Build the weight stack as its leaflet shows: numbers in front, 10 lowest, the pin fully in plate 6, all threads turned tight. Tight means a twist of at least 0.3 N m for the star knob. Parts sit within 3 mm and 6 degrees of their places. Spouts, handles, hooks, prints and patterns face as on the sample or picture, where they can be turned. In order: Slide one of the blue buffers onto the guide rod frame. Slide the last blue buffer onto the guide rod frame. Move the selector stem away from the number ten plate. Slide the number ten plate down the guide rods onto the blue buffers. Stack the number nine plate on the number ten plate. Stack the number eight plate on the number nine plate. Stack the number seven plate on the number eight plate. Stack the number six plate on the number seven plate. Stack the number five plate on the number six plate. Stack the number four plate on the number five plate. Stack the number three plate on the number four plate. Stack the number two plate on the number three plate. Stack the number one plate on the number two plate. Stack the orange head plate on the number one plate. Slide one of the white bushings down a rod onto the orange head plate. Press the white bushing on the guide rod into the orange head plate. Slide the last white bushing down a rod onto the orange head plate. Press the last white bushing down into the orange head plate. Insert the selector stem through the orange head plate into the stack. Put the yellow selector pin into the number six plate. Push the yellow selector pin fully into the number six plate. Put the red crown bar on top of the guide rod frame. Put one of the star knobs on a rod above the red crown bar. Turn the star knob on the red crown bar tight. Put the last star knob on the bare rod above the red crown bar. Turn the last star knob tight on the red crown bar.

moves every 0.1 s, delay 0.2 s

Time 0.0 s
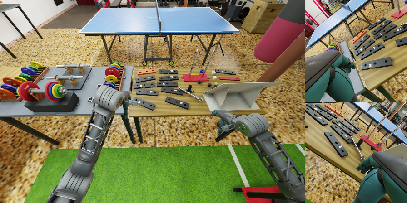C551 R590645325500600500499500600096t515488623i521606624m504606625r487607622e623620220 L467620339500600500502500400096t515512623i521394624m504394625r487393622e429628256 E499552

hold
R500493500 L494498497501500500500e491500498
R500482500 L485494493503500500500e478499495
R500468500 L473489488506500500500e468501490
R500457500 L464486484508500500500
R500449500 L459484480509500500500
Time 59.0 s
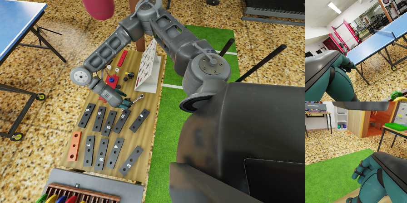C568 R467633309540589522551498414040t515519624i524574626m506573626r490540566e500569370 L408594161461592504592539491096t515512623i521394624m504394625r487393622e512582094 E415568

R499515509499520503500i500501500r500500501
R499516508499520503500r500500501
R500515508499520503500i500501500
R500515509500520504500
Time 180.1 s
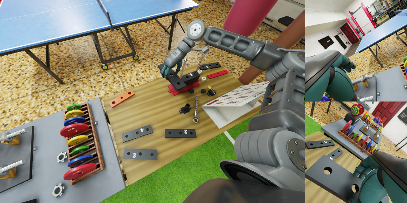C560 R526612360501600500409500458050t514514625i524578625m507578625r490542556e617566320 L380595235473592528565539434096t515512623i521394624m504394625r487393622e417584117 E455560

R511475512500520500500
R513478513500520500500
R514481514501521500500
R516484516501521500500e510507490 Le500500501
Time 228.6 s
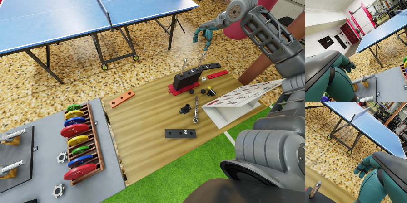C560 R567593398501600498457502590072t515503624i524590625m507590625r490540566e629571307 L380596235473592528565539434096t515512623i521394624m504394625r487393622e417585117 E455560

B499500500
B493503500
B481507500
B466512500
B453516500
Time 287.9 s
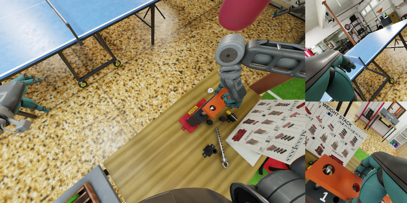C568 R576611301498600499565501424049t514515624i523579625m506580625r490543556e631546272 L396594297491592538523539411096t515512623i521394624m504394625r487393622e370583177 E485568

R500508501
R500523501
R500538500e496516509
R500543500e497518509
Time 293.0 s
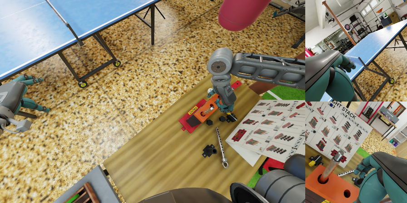C568 R577624301499600499563500423072t515503625i524590626m506590625r490540566e631554274 L396594298491592538523539411096t515512623i521394624m504394625r487393622e370583177 E485568

Rt500487499i493512498m500464457
Rm501481466
hold
Rm501498493
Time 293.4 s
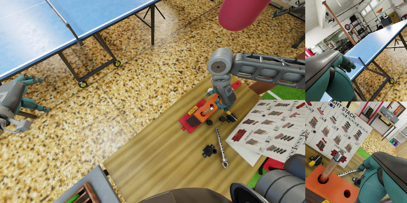C568 R577624301499600499563500423069t515492624i517603625m505549596r490540566e631554274 L396594298491592538523539411096t515512623i521394624m504394625r487393622e370583177 E485568

Rm500500494
Rm500500496
R500499500500501500500t500510502i500495502
R500494500501504499500t500518502i500489502
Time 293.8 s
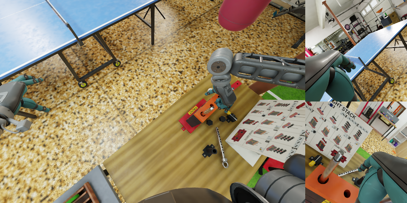C568 R577624301499600499563500423071t515488623i515605624m506543576r490540566e631554274 L396594298491592538523539411096t515512623i521394624m504394625r487393622e370583177 E485568

R500487500501509499500i499489501
R499479500501514498500t500512500i500488500
R500473500501518498500t500504500i500490500e503493494
R500470500502519497500t500502500i500494500
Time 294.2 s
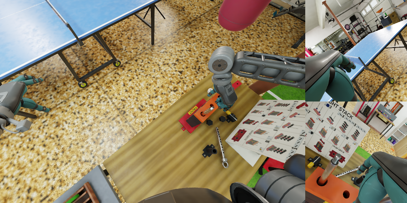C568 R577622301500600500559500419051t515503625i515595626m506544575r490540566e631554274 L396594298491592538523539411096t515512623i521394624m504394625r487393622e370583177 E485568

R500470500501520497500t501513499i501491500m500500499r500500499
R500472502501520497500t500504500i500497500m500500499r500499500
R502475504501520496500i500497500r500499500
R504478507500520496500m500500501r500500501
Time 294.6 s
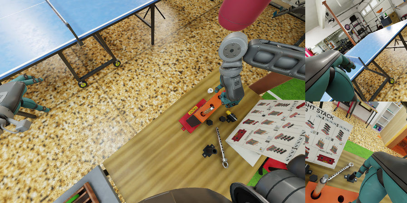C568 R577610301504600502536500407039t515510625i515585626m506544574r490540566e633551271 L396594298491592538523539411096t515512623i521394624m504394625r487393622e370583177 E485568

R506481509500520497500t500499500m500500501
R508484513500520497500
R510488515500521496500e501497498
R511492519500521496500e499495500
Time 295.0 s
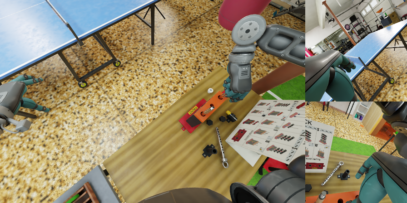C568 R578601304509600501508500400036t515512625i515582626m506544574r490540566e634551270 L396594298491592538523539411096t515512623i521394624m504394625r487393622e370583177 E485568

R513494521500520497500
R515497523499520497500
R516499525499520496500
R517501526499520496500
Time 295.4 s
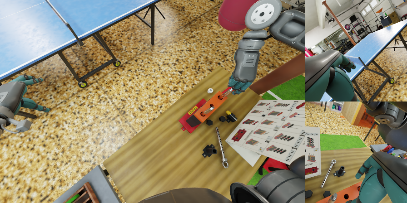C568 R583597311513599497479500402036t515512625i515582626m506544575r490540567e634550269 L396594298491592538523539411096t515512623i521394624m504394625r487393622e370583177 E485568

R517501526499520497500
R516503524499520497500
R515505523498520497500
R514509521498520497500e494498508
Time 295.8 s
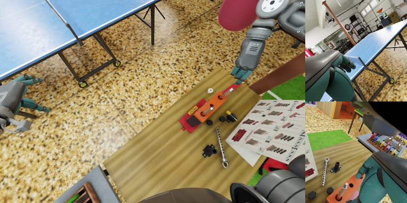C568 R590597321516598491452500412036t515512625i515582626m506544575r490540567e632550271 L396594298491592538523539411096t515512623i521394624m504394625r487393622e370583177 E485568

R512511520498520497500
R511515518498520497500
R510518516498520498500
R510522514498520498500
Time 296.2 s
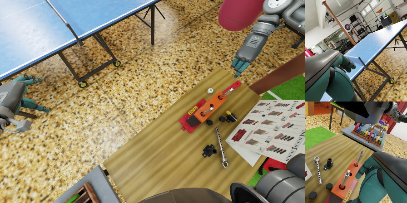C568 R596600329517597483429500430036t515512625i515582626m506544575r490540567e630549274 L396594298490592538523539411096t515512623i521394624m504394625r487393622e370583177 E485568

R509524512498520498500
R508527511497520498500e501514501
R507528510497520499500e502517501
R506529509497520499500e502517501
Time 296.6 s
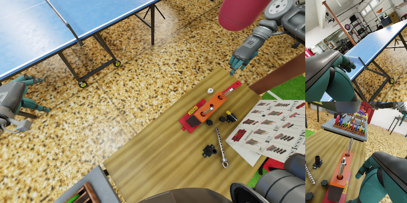C568 R600608335514596475412500453036t515512625i515582626m506544575r490540567e629552276 L396594298491592538523539411096t515512623i521394624m504394625r487393622e370583177 E485568

R506529509497520499500
R507529509497520499500
R507529509497520500500
R507529509497520500500
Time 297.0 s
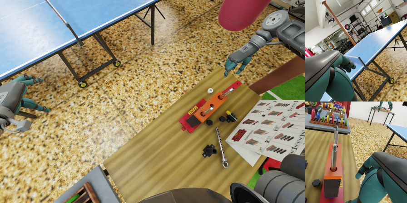C568 R602620339507594467402500479036t515512625i515582626m506544575r490540567e629558277 L396594298491592538523539411096t515512623i521394624m504394625r487393622e370583177 E485568

R507529509497520500500
R507529510497520500500e501516499 Le500499500
R507529509497520500500e501517499
R508529509497520501500e500516499
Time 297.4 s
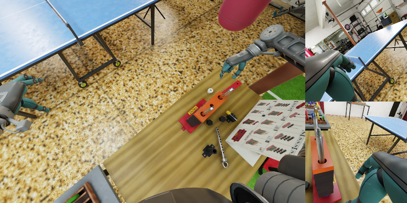C568 R605632342497592462400500508036t515512625i515582626m506544575r490540567e629563277 L396594298491592538523539411096t515512623i521394624m504394625r487393622e370583177 E485568

R508529509497520501500e500516498
R508529509497520501500e501519495
R507529508498520501500e503520495
R507529508498520502500e501518495
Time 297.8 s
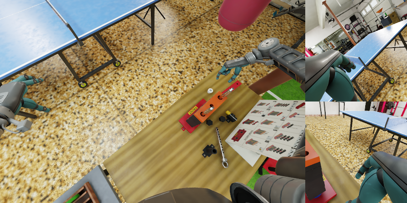C568 R607644346485590460406500535036t515512625i515582626m506544575r490540567e629570277 L396594298491592538523539411096t515512623i521394624m504394625r487393622e370583177 E485568

R507529508498520502500e501518494
R507528508498520502500e501518494
R507527507498519502500e500516495
R506521506498515502500e498512498
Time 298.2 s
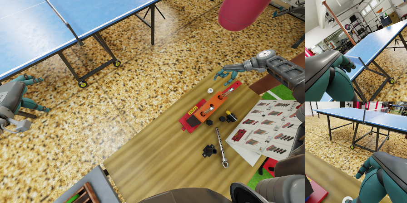C568 R609654349474589462418500557036t515512625i515582626m506544575r490540567e629578276 L396594298490592538523539411096t515512623i521394624m504394625r487393622e370583177 E485568

R504515504499510501500e499508498
R502508503500506500500e501505497
hold
hold
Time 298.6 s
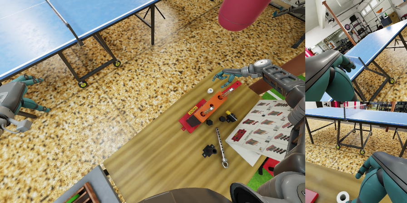C568 R612664352462586467435500576036t515512625i515582626m506544575r490540567e629584274 L396594298491592538523539411096t515512623i521394624m504394625r487393622e370583177 E485568

hold
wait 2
R499500499
hold
hold
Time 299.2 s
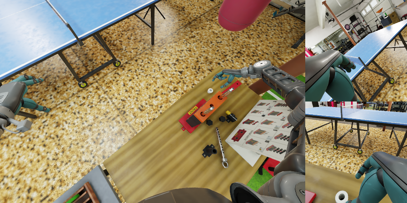C568 R612665352462587468437500577036t515512625i515582626m506544575r490540567e629584274 L396594298491592538523539411096t515512623i521394624m504394625r487393622e370583177 E485568

hold
R495511496
R491522492t500505500i500495500m500500499r500500499e500513496
R488528489t500504500e500517495
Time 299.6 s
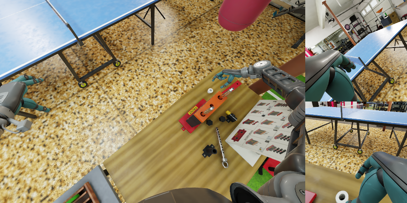C568 R612665352462587468437500577036t515512625i515582626m506544575r490540567e629584274 L396594298491592538523539411096t515512623i521394624m504394625r487393622e370583177 E485568

R489525490t500505500i500495500e499516495
R491520493t500499500i500499500e498513496
R493516495t500501500m500500501e498512497
R495511496e499509498
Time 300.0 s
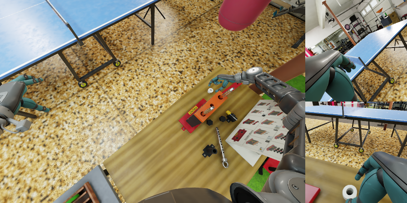C568 R607675348461587468437500577029t515516625i515577626m506544574r490540566e629589272 L396594298490592538523539411096t515512623i521394624m504394625r487393622e370583177 E485568

R498505498t500501500e500505498
hold
hold
R500500500
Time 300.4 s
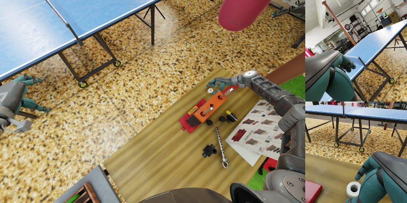C568 R606679346462587468437500577029t515516625i515577626m506544575r490540566e628593270 L396594298491592538523539411096t515512623i521394624m504394625r487393622e370583177 E485568

Rt500505500i500495500
hold
Rt500505500i500494500
Rt500505500i500494500
Rt500505500i500494500
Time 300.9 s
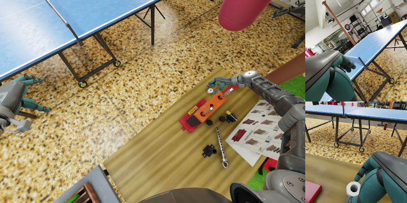C568 R606679347462587468437500577023t515520625i515573626m506544575r490540566e628593270 L396594298491592538523539411096t515512623i521394624m504394625r487393622e370583177 E485568

Rt500505500i500494500
Rt500504499i500495499m500500499
Rt500510497i501490497m500500497r500500498
Rt501516496i502484495r500500497
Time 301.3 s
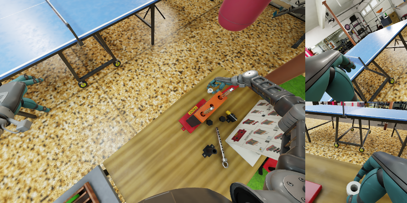C568 R606679347462587468437500577018t515523625i515569626m506544575r490540566e628593270 L396594298491592538523539411096t515512623i521394624m504394625r487393622e370583177 E485568

Rt501516496m500500497r500500497
Rt501517496i502484496m500500497r500500497
Rm500500497r500500497
Rm500500497
Rm500500497r500501497
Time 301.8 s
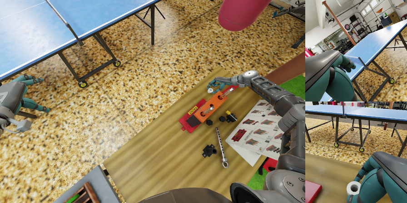C568 R606679347462587468437500577017t515524624i515568625m506544571r490540562e628593270 L396594298491592538523539411096t515512623i521394624m504394625r487393622e370583177 E485568

hold
R500494500m500500497r500501497
R500483499
R500468498500499500500m500500497r500501498
R499456496500497500500
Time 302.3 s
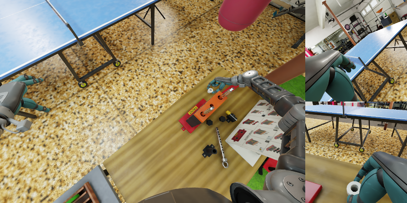C568 R605679346462587468436500577017t515524624i515568625m506544566r490541558e629592270 L396594298491592538523539411096t515512623i521394624m504394625r487393622e370583177 E485568

R496449493500495500500
R494448489500493500500m500501499r500501499
R493447486500492501500
R493447484499491501500
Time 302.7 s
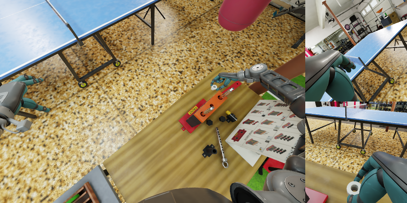C568 R605663345463587467434500575017t515524624i515568625m506544563r490542556e636583265 L396594298491592538523539411096t515512623i521394624m504394625r487393622e370583177 E485568

R492447483499491501500
R491448483500490501500
R492448483500490500500
R492448484499490500500
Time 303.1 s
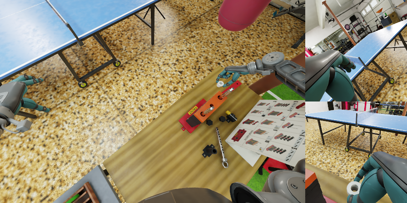C568 R602641339467587463425500567017t515524624i515568625m506545563r490543555e641573258 L396594298491592538523539411096t515512623i521394624m504394625r487393622e370583177 E485568

R492447484499491500500
R491448483500490501500
R492448483500490501500
R491448483499490501500
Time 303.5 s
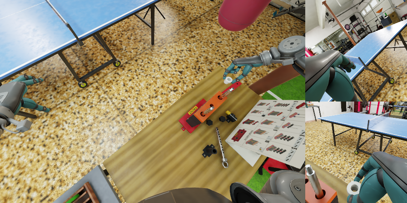C568 R599620332472587458417500556017t515524624i515568625m506545563r490543555e644566253 L396594298491592538523539411096t515512623i521394624m504394625r487393622e370583177 E485568

R490453479499491500500
R486463471499490500500
R485478468499491500500
R487493472500493501500e505494485
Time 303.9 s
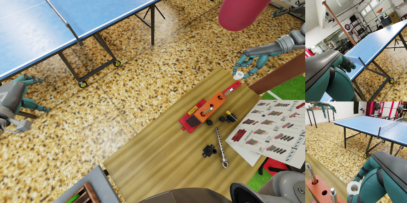C568 R596601325477587455411500545017t515524624i515568625m506545563r490543555e645563250 L396594298491592538523539411096t515512623i521394624m504394625r487393622e370583177 E485568

R491506481500496501500
R496515492
R499515498
R500509500
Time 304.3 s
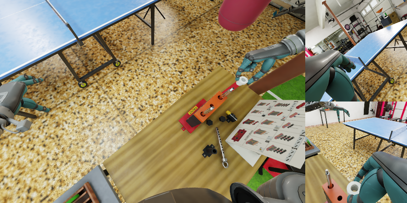C568 R591594314482587453406500535017t515524624i515568625m506545563r490543555e646559244 L396594298491592538523539411096t515512623i521394624m504394625r487393622e370583177 E485568

hold
hold
hold
R500501501
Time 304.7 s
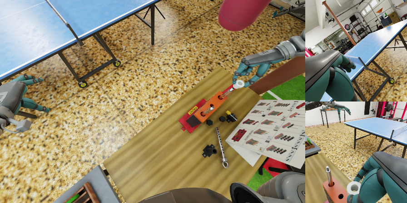C568 R590598312482586453406500535017t515524624i515568625m506545563r490543555e646559244 L396594298491592538523539411096t515512623i521394624m504394625r487393622e370583177 E485568

R500503500
R500505500500500499500
R500506499
R500506500
R500506500
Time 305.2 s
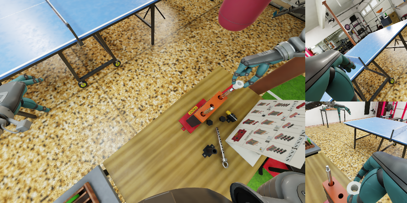C568 R590599312483586453406500535017t515524624i515568625m506545563r490543555e646559244 L396594298491592538523539411096t515512623i521394624m504394625r487393622e370583177 E485568

R500506500
R500507500
R500506500
R500506500
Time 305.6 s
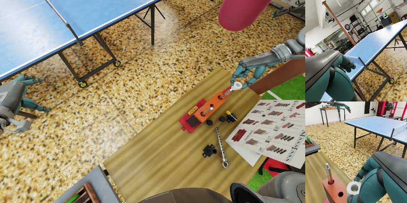C568 R590602312483586453406500535017t515524624i515568625m506545563r490543555e646559244 L396594298491592538523539411096t515512623i521394624m504394625r487393622e370583177 E485568

R500506500
R500506500
R500506500
R500506500
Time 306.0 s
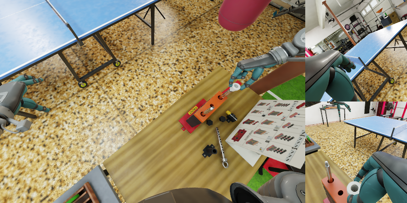C568 R590604312483587453406500535017t515524624i515568625m506545563r490543555e646559244 L396594298491592538523539411096t515512623i521394624m504394625r487393622e370583177 E485568

R500506500
R500506500
R500504500
R500502500
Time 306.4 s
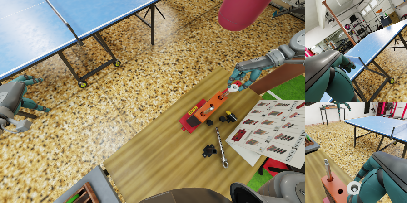C568 R590607312483587453406500535017t515524624i515568625m506545563r490543555e646560244 L396594298491592538523539411096t515512623i521394624m504394625r487393622e370583177 E485568

hold
hold
R500512500
R500526500501500499500
R500538500
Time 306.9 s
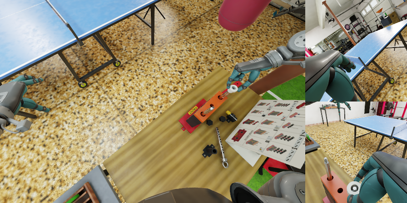C568 R590608312483587453406500535017t515524624i515568625m506545563r490543555e646560244 L396594298491592538523539411096t515512623i521394624m504394625r487393622e370583177 E485568

R500540500
R500533500
R500522500
R500513500
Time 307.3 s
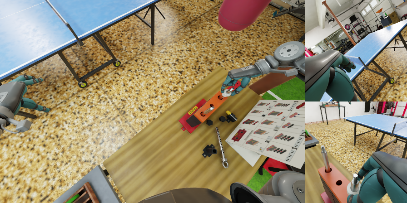C568 R590621312484587453406501535017t515524624i515568625m506545563r490543555e646561246 L396594298491592538523539411096t515512623i521394624m504394625r487393622e370583177 E485568

R501509500
R501505500
R500502500
hold
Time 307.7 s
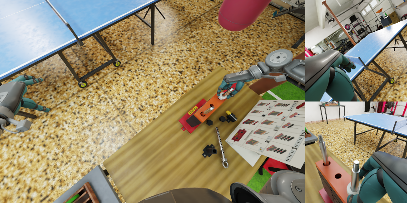C568 R590628312484587453406501535017t515524624i515568625m506545563r490543555e646562247 L396594298491592538523539411096t515512623i521394624m504394625r487393622e370583177 E485568

hold
Rt501508498i501492498
Rt500501500i500499500
Rt500498500i500502500
Rt500497500i500503500
